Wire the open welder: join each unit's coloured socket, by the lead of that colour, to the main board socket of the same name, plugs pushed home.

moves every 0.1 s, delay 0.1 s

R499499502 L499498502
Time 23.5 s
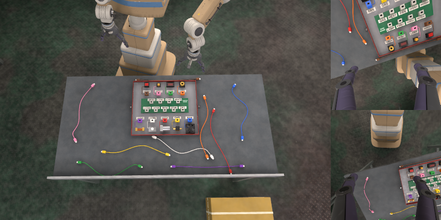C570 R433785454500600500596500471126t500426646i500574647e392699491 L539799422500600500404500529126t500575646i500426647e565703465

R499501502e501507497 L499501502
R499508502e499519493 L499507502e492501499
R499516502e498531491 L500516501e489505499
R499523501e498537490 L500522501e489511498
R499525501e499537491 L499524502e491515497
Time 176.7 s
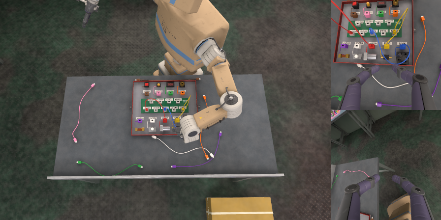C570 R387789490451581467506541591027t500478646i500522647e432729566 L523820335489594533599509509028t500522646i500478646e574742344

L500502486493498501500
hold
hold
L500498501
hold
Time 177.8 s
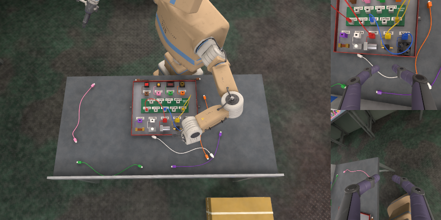C570 R387789488452581466504541591027t500478646i500522647e430729566 L526821332487595527599510513028t500522646i500478646e577743347

B485472546
B486474543
B490481531
B496492514
hold
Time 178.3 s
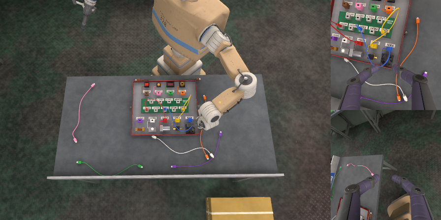C570 R385789484456580460492541591027t500478646i500522647e418729564 L543820347484595525596510525028t500522646i500478646e592743366

hold
hold
hold
hold
hold
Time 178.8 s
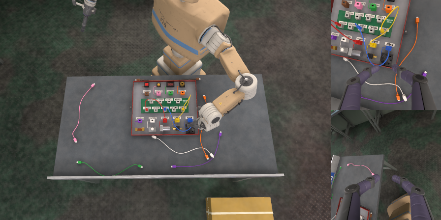C570 R385789483456580460492541591027t500478646i500522647e418729564 L543821346483595525596510525028t500522646i500478646e592743366

hold
hold
hold
L504503492495499499500
L508508481491497497500
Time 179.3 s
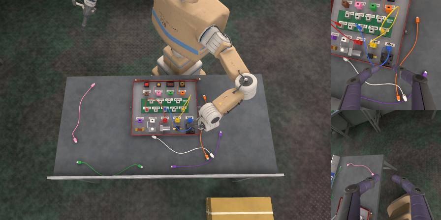C570 R385789483456581460492541591027t500478646i500522647e418729564 L543821345484596524596510525028t500522646i500478646e592743366

L511513472487496495500
L513516467484496493500
L515519467482496492500
L516520468482496492500e500514497
L517519469482496492500e498517496
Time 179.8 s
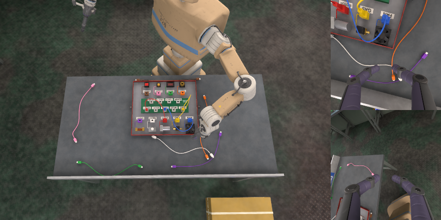C570 R385789483456581460492541591027t500478646i500522647e418729564 L551831327496600495595506529028t500522646i500478646e592747365

L518520470482496491500e496516496
L518519472482496491500e498516497
L518518472482496491500e497517497
L515514478485497493500e497512498
L512510484488498495500e497509498
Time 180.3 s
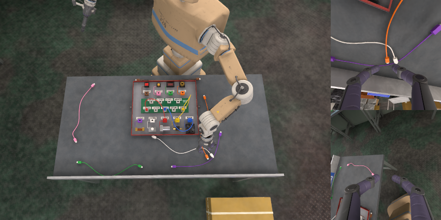C570 R385789483456581460492541591027t500478646i500522647e418729564 L561842311512593467594500535028t500522646i500478646e591755363

L506504492493499498500
L502500498
hold
hold
L493510505503497501500
L487521508506494502500e479511494
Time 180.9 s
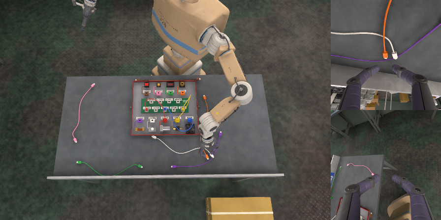C570 R385789483456581460492541591027t500478646i500522647e418729564 L562843308514591461593500536028t500522646i500478646e591756363

L489523506
L495519504
L499513503
L502508502
L506503502
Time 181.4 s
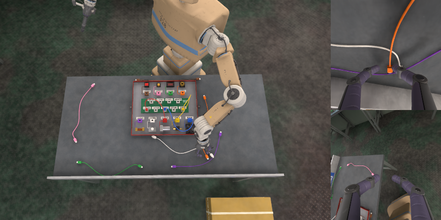C570 R385789483456581460492541591027t500478646i500522647e419730564 L558854310515593467591500541028t500522646i500478646e584761362

L509500501
L510499498
L508499494i500501500
L505499494
L502499496
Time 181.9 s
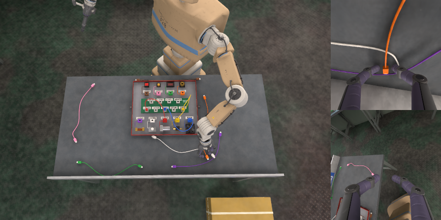C570 R385789483456581460492541591027t500478646i500522647e419730564 L562855309515593467591500541027t500522646i500478646e586762362

Lt500501501i500500501
L500499500i500500501
hold
Lt500495500i500505500
L501500500i500505500
Lt500494500i500506500
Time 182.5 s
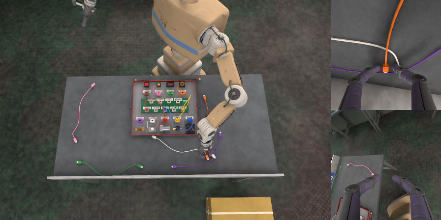C570 R385789483456581460492541591027t500478646i500522647e419730564 L562855308515593467591500541024t500521646i500480647e586762362

Lt500494500i500506500
Lt500494500i500506500
Lt500493499i500506499
Lt500493499i500506500
Lt500497499i500501500
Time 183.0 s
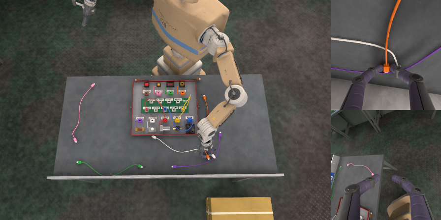C570 R385789483456581460492541591027t500478646i500522647e419730564 L563855308515593467591499541012t500516647i500488647e586762362

L499501500500500501500t500488495i500515493
L499501500t500477489i500529483
Lt500470483i500537474
Lt500471484i500536476
hold
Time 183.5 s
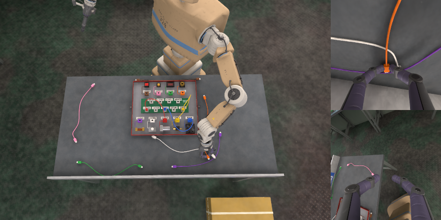C570 R385789483456581460492541591027t500478646i500522647e419730564 L562855308515593467591499541007t500514646i500490646e586762362

Lt500473485
hold
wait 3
L499487505502501502500
L499477510505502503500
L501479519510502505500t500478489i500529483
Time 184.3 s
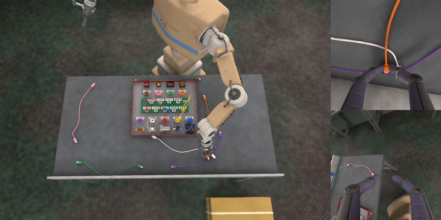C570 R385789483456581460492541591027t500478646i500522647e419730564 L562852309513594469592500540007t500514646i500490646e589760363

L501487527515503508500i500530483
L502493531517504508500t500475487i500533479
L503497533517505508500t500473485i500536476
L503498534517505509500
L504498534517504509500
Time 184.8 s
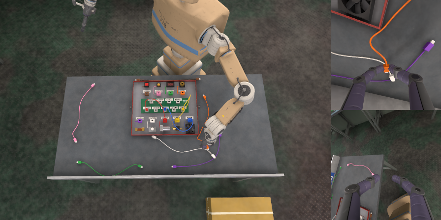C570 R385789483456581460492541591027t500478646i500522647e419730564 L562848324499600495594503534007t500514646i500490646e597759365

L505497535518504508500
L506498536518504508500
L506499538518504508500e504500502
L507499539518504508500
L507498539518505508500
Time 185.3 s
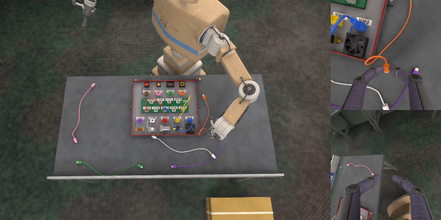C570 R385789483456581460492541591027t500478646i500522647e418729564 L565847344484595527596508528007t500513646i500490646e602760367

L508499541518505507500
L507499543518505507500
L506497545518505507500
L503494546518506506500
L500492548517507505500
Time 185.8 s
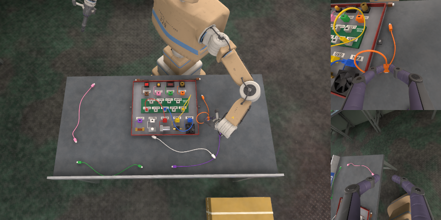C570 R385789483456581460492541591027t500478646i500522647e418729564 L568847367476578558597512523007t500513646i500490646e604763368

L494487550517508504500
L488482551516509503500
L480480547514510501500
L471479544513510499500
L461483535511508497500e468497486
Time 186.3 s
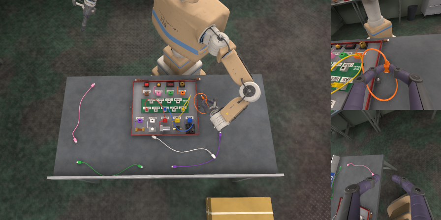C570 R385789483456581460492541591027t500478646i500522647e418729564 L561838393484557580599512510007t500513646i500490646e601764367

L454489527509507496500e457500486
L447496520507506494500e445506485
L446503514506504493500e439512489
L454506509504502494500e446511495
L466506506503501496500e458509500
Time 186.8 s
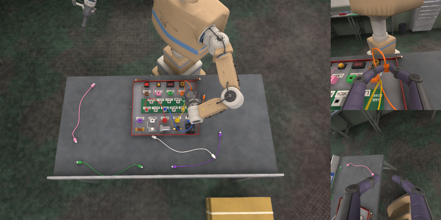C570 R385789483456581460492541591027t500478646i500522647e418729564 L536836404499545589600501500007t500513646i500490646e574767361

L481504503e475505501
L494501502t500476488i500534479
Lt500482492i500526486
Lt500487495i500517492
hold
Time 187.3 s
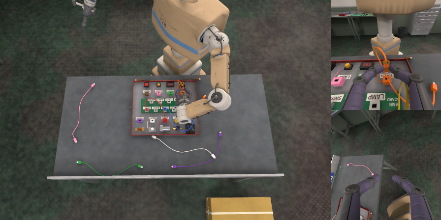C570 R385789483456580460492541591027t500478646i500522647e418729564 L529837405501544590600498500007t500514646i500490646e568768361

hold
L501499500
hold
L501499500
hold
hold
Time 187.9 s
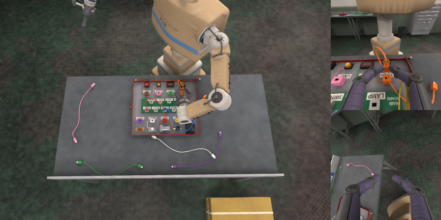C570 R385789483456581460492541591027t500478646i500522647e418729564 L529837404501544590600499500008t500514646i500489646e568768361

hold
L504503501503500500500
L507508501505500500500
L506513501
L503515502
L501512502500500500500
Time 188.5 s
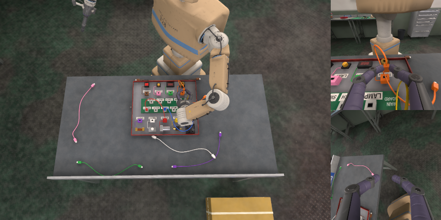C570 R385789483456581460492541591027t500478646i500522647e418729564 L531842405501539592600498500008t500514646i500489646e565772361

L501508501
L500504501
hold
L499499500
L497498499
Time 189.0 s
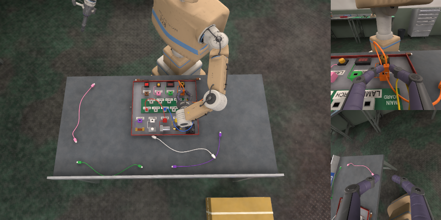C570 R385789483456581460492541591027t500478646i500522647e418729564 L531845405501540592600498500008t500514646i500489646e564773362

L494499499
L493499499
hold
hold
L503498501
